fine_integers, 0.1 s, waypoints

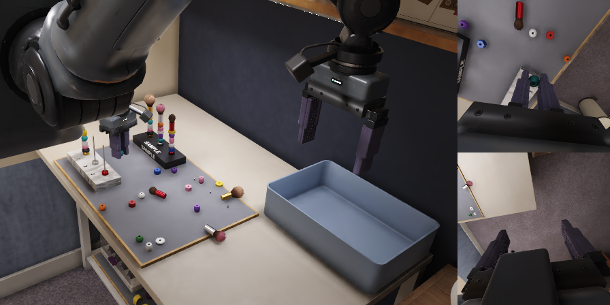R 344 -409 485, 0 0 -100, 0 -100 0, 94. L 334 271 150, 0 0 -100, -94 -33 0, 19. Base. Camera -151 -746 792, 57 66 -49, 78 -62 7
34447,-40860,48525,-31397,-4,-17,9400,33390,27125,15001,-25595,18178,-12,1885,0,0,0

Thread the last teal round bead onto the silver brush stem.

34441,-40855,48522,-31413,-4,-10,9400,32265,33859,16709,-25909,17722,11,1527,9,-66,3
